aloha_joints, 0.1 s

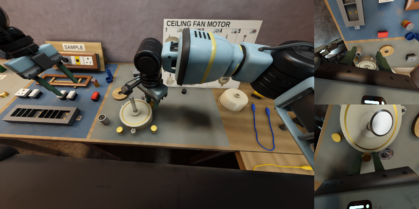R joints 123 7 -92 93 92 -88 126, 457 42 886, 0 0 -100, 64 77 0, 32. L joints 126 71 -82 108 -70 98 -69, 448 347 976, -8 -23 -97, 95 -32 0, 58. Torso joints 360. Base. Camera 202 5 1249, 57 4 -82, 6 -100 0
[2.199, 1.231, -1.423, 1.878, -1.226, 1.704, -1.196, 0.53, 2.139, 0.125, -1.603, 1.628, 1.607, -1.537, 2.194, 0.30, 0.360, 0.000, 0.000, 0.000]

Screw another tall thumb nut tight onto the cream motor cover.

[2.199, 1.235, -1.424, 1.912, -1.235, 1.685, -1.110, 0.37, 2.151, 0.125, -1.590, 1.629, 1.620, -1.550, 2.194, 0.30, 0.360, 0.000, 0.000, 0.000]
